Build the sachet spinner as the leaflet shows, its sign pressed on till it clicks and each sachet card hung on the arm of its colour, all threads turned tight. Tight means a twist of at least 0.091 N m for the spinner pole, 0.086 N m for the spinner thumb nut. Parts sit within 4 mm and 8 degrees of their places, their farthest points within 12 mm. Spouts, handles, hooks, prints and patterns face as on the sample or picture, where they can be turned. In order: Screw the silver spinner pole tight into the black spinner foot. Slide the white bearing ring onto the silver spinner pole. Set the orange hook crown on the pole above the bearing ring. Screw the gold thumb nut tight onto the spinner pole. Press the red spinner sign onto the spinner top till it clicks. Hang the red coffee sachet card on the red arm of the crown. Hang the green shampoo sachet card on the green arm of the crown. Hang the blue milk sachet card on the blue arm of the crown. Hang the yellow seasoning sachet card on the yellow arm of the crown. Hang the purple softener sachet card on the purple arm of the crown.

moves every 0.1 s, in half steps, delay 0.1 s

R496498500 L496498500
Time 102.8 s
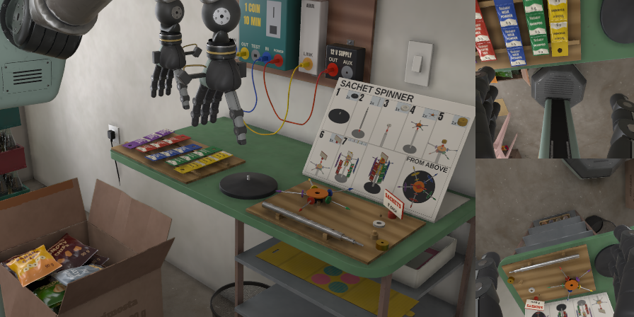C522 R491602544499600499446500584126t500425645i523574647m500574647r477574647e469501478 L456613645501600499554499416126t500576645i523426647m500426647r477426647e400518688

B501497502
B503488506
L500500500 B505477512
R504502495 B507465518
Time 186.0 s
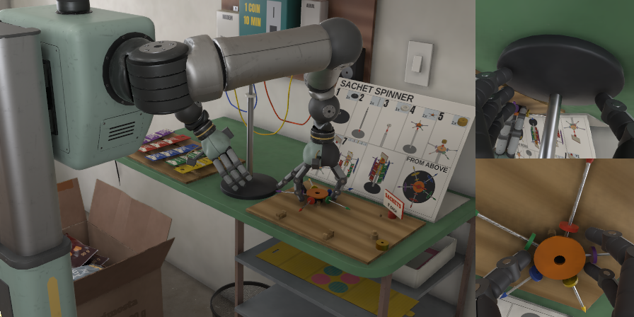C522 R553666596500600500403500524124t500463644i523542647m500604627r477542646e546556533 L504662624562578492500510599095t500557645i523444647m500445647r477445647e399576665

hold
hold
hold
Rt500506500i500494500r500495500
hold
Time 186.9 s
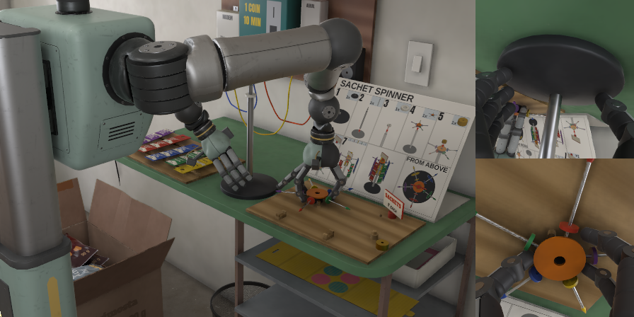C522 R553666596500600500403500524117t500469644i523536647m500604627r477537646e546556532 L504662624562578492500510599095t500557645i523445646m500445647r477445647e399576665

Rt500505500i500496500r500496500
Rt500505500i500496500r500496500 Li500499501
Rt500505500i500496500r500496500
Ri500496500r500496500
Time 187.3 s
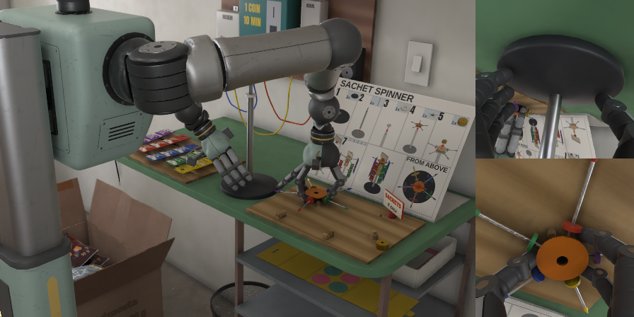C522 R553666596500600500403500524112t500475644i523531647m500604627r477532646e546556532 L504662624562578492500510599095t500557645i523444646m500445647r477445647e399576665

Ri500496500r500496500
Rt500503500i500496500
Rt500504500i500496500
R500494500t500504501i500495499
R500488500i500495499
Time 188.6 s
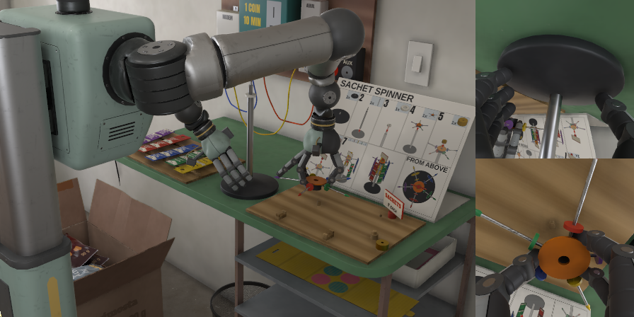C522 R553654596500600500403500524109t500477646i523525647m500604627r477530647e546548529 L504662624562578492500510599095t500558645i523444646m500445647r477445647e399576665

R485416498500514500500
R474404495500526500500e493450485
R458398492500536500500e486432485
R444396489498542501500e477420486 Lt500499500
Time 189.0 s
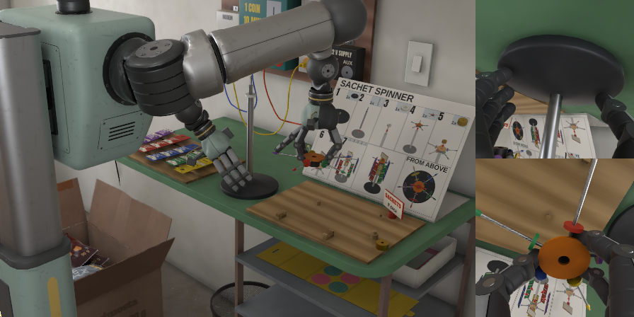C522 R549635596500600501408500538109t500477646i523525647m500604627r477530647e545536525 L504662624562578492500510599095t500558645i523444647m500445647r477445647e399576665

R434398488498550501500e473422486
R431400486499554503500e469424484
R429402487501556502500e461420481
R429402487500560500500e453418484
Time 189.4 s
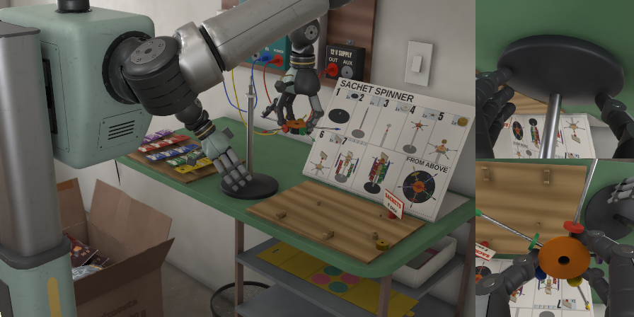C522 R535613593500600501429500570109t500477646i523525647m500604627r477530647e538518520 L504662624562578492500510599095t500557645i523444647m500445647r477445647e399576665

R427402488498560501500e451428488 Li500501499
R428400497499560503500e445430491
R436410525499560503500e438438516
R450422556501556502500e433450547
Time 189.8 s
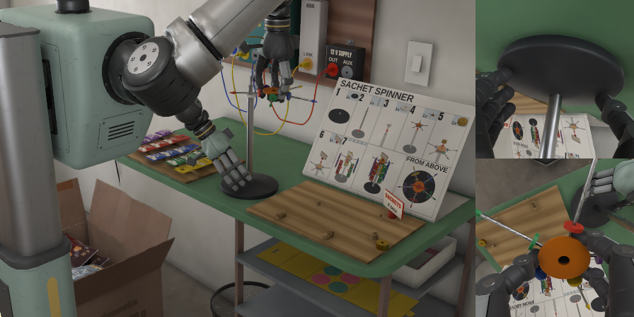C522 R519591592500600500466500594109t500477646i523525647m500604627r477530647e526503519 L504662624562578492500510599095t500557645i523445646m500445647r477445647e399576665

R469448588500552500500e438478579 Li500499500
R489474607500546500500e446504600
R501494602501536502500e452518599
R504504584501526502500
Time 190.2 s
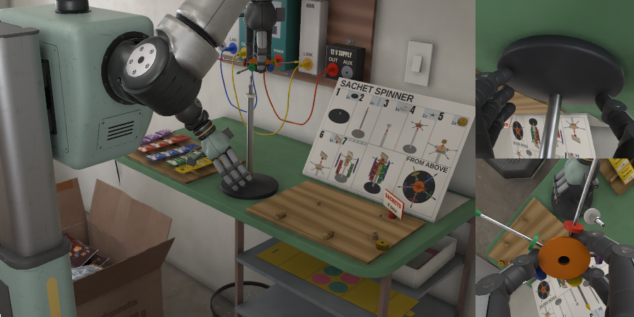C522 R514582611500600500503500600109t500477646i523525647m500604627r477530647e513501538 L504662624562578492500510599095t500557645i523445646m500445647r477445647e399576665

R503512556500516500500
R503518536502510499500
R501516518
R501514506
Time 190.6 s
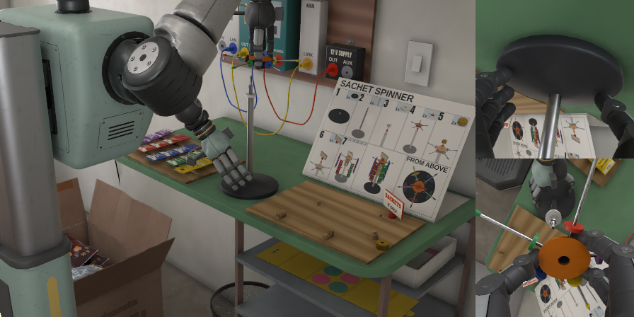C522 R514585623500600500515500599109t500477646i523525647m500604627r477530647e509506547 L504662624562578492500510599094t500557645i523444646m500445647r477445647e399576665

Lt500501500
hold
hold
hold
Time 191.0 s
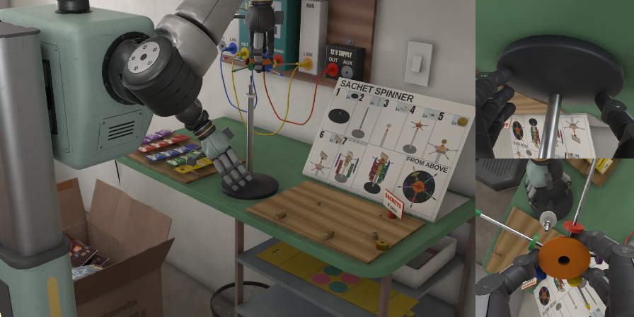C522 R515586624500600500515500599109t500477646i523525647m500604627r477530647e510506547 L504662624562578492500510599095t500557645i523444646m500445647r477445647e399576665

Lt500500501
R501500497500502500500
R502500496
hold
hold
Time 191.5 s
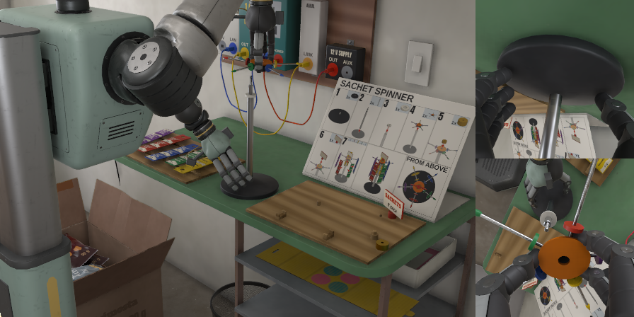C522 R515586624500600500516500599109t500477646i523525647m500604627r477530647e510506547 L504662624562578492500510599095t500557645i523444646m500445647r477445647e399576665

hold
R495500496499500498500
R489500493
R478500487495500496500e481488504
R472502484492500495500e469482507
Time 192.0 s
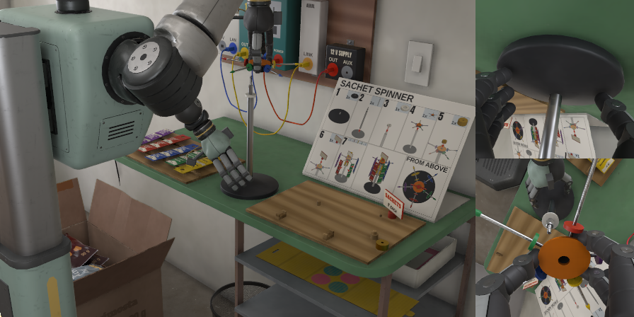C522 R513587622502600498516502599109t500477646i523525647m500604627r477530647e508505547 L504662624562578492500510599095t500557645i523444646m500445647r477445647e399576665

R473508486494500494500e476490507
R478516487495500496500 Lt500501500
R489524493
R498532497
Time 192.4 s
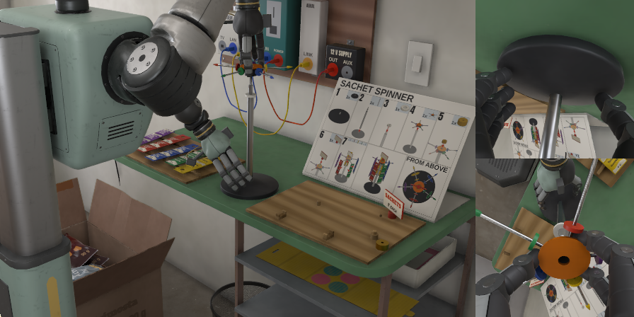C522 R508590620505600494516505599109t500477646i523525647m500604627r477530647e506504548 L504662624562578492500510599095t500557645i523444646m500445647r477445647e399576665

R502528499500500500500
R501524497
R499520498
R499520498
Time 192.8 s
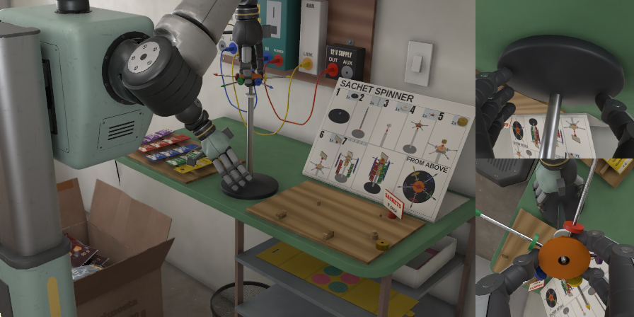C522 R508596620505600494516505599109t500477646i523525647m500604627r477530647e508507549 L504662624562578492500510599095t500557645i523444646m500445647r477445647e399576665

R501522497
R501522497
R502518499
R500512500
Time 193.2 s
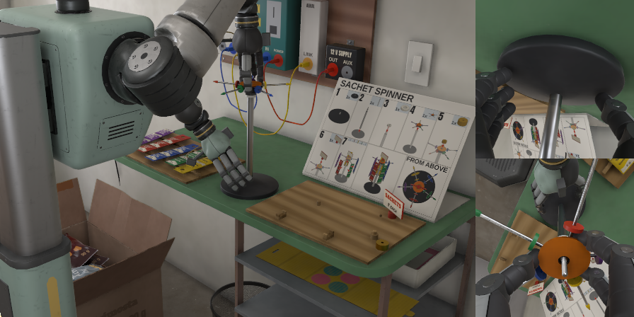C522 R508601620505600494516505599109t500477646i523525647m500604627r477530647e510509550 L504662624562578492500510599095t500557645i523444646m500445647r477445647e399576665

hold
hold
hold
Rt500493500i500506501r500506501
Rt500493501
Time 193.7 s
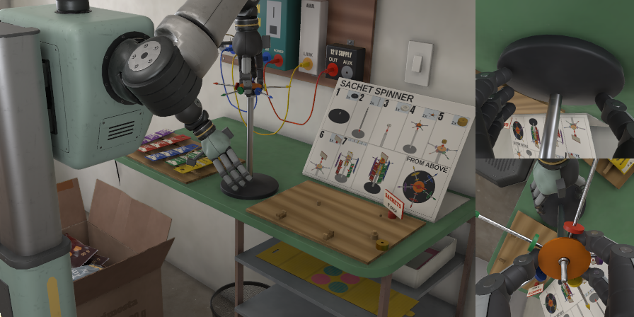C522 R508601620505600494516505599109t500477646i523524647m500604627r477531647e511510550 L504662624562578492500510599095t500557645i523444646m500445647r477445647e399576665

Rt500492501i500506501r500506501
R501500497t500493500i500505501r500505500
Rt500494500i500504500
Rt500494500i500504500r500503499
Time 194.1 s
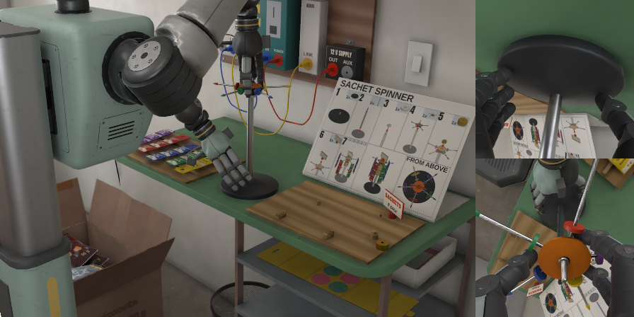C522 R508601620505600494516505599118t500469646i523531648m500604627r477537648e511510550 L504662624562578492500510599095t500557645i523444646m500445647r477445647e399576665

Rt500494500r500503499
Rt500494499i500504500r500503499
Rt500494499
Rt500494499i500503499
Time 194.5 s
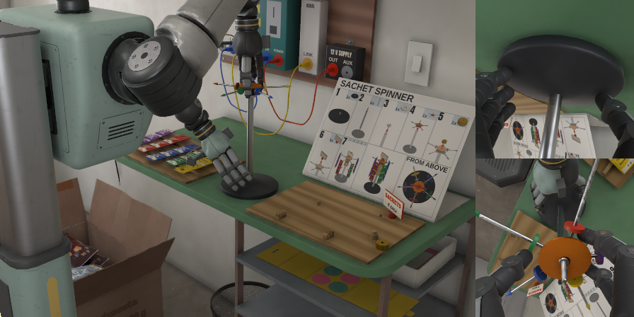C522 R508601620505600494516505599124t500463646i523535648m500604627r477540647e511510550 L504662624562578492500510599095t500557645i523444646m500445647r477445647e399576665

Ri500503499r500501500 Lt500500499
Rt500498500i500504499
R499498498t500498501i500506500m500499501
R499488498
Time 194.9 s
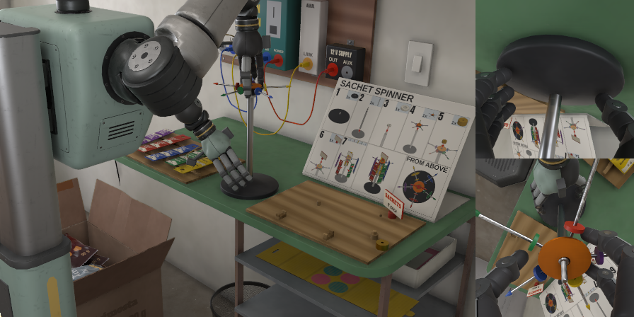C522 R508601620505600494516505599126t500459645i523539647m500604627r477541647e511510550 L504662624562578492500510599095t500557644i523444646m500445647r477445647e399576665

R499476498t500499500i500503500 Lt500500501i500500501
R499462498r500501500e479480496
R500454496t500500499 Li500501501
R500458496 Lt500500501
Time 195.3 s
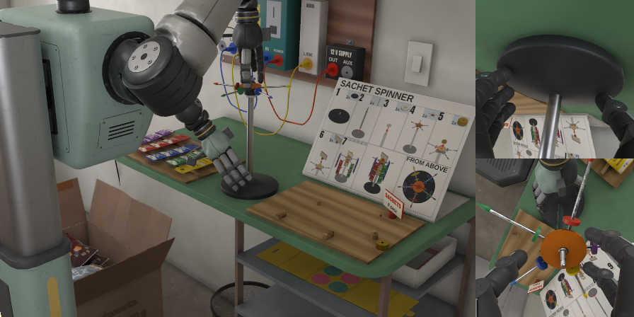C522 R508594620505600494516505599126t500458645i523542647m500604628r477541647e507505549 L504662624562578492500511599095t500557644i523444647m500445647r477445647e399576665

R499472498t500501500r500501500
R500486500t500501500 Lt500500501
hold
hold
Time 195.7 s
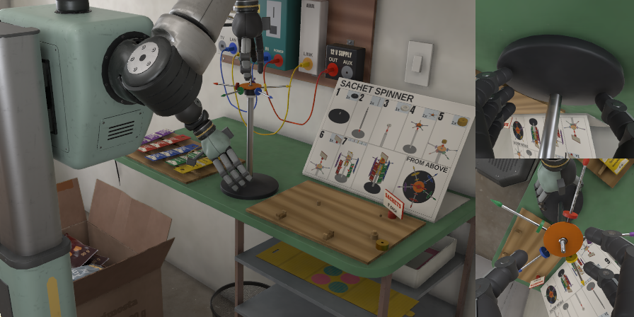C522 R508590620505600494516505599126t500459645i523542647m500604628r477542647e506504548 L504662624562578492500510599095t500557645i523444647m500445647r477445647e399576665

R501500497t500501499i500501500r500501500
Rt500496501i500510501m500496503r500509501 Li500501500
Rt500483503i500524500m500487510r500526500
Rt500473502i500545492m500478514r500548490
Rt500471499i500548484m500475514r500542488
Ri500531486m500482510r500531486 Li500501499
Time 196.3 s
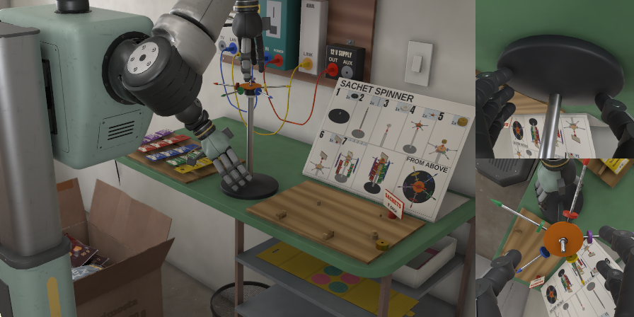C522 R508590620505600494516505599126t500441648i523576645m500588639r477577644e506504548 L504662624562578492500510599095t500557645i523444647m500445647r477445647e399576665

Rt500488498i500515490r500518488
Ri500505496m500496502r500511492
Rt500496499 Li500499500
R501498497t500501499i500506494m500497500
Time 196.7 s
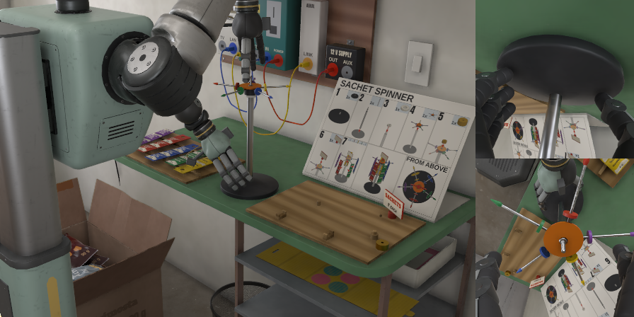C522 R508590620505600494516505599126t500426646i523597634m500574647r477602630e506504548 L504662624562578492500510599095t500557645i523445646m500445647r477445647e399576665

R505492492500498500500t500505499m500495500
R511484484500496500500t500508500m500492500
R531484463500490500500t500510500m500490500
R551486441498482501500t500510500m500490500
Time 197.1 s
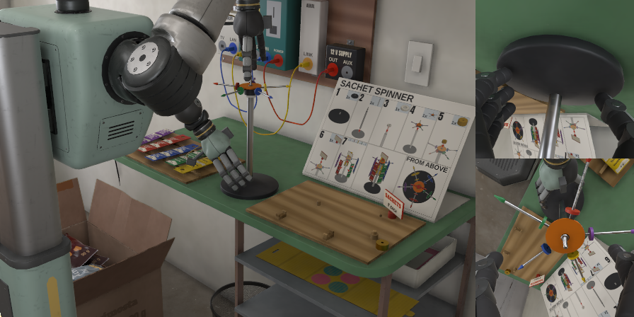C522 R510588618505600494513505599118t500431645i523598633m500567647r477603629e508502544 L504662624562578492500510599094t500557645i523444646m500445647r477445647e399576665

R568492422499472503500t500509500m500489500e541480429 Lt500501500
R576498410499464503500t500507500m500489500e545482415
R580502403499458503500t500506500m500489500e541486413
R578504404499454503500t500506500m500489500e543500416
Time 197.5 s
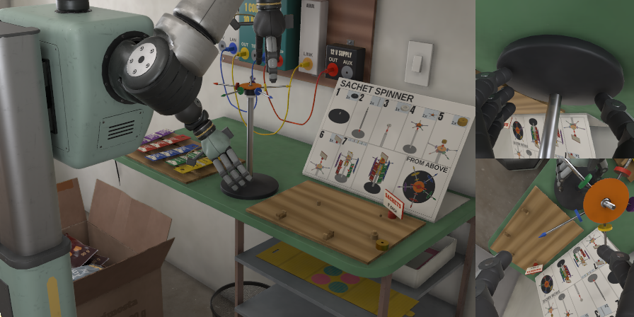C522 R525587601504600495490505599095t500441646i523598633m500554647r477603629e517498526 L504662624562578492500510599095t500557645i523444646m500445647r477445647e399576665

R577510407499452503500t500507499m500489500e548512420
R576520410498448504500t500507499m500489500e544516425
R574536414498446504500t500508499m500488500e548528432
R568552419499444503500t500508500m500488500e550540435
